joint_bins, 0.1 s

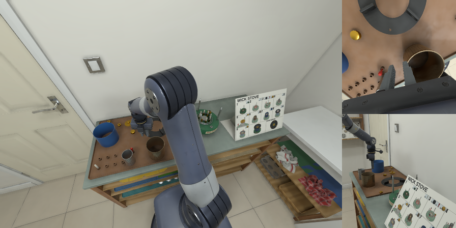R joints -22 36 89 -1 55 40, 474 165 142, 0 -1 -100, -31 -95 1, 21. Torso joints 519. Base. Head -16 45. Camera 19 132 747, 68 -19 -71, -27 -96 0

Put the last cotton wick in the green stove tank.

117 131 123 127 130 143 48 128 128 128 128 128 128
